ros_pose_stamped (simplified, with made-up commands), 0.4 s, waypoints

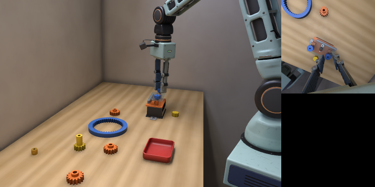R 466 -109 105, -1 0 -100, 89 -45 -1, 32. Base. Camera -37 765 397, 54 -78 -31, -82 -58 3
pose: {position: {x: 0.4657, y: -0.1086, z: 0.1051}, orientation: {x: -0.851, y: -0.526, z: 0.002, w: 0.002}}
gripper: {position: 0.0318}
base: {forward: 0.0000, left: 0.0000, turn_left: 0.000}

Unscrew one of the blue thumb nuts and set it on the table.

pose: {position: {x: 0.4654, y: -0.1088, z: 0.1056}, orientation: {x: -0.988, y: -0.154, z: 0.001, w: 0.000}}
gripper: {position: 0.0000}
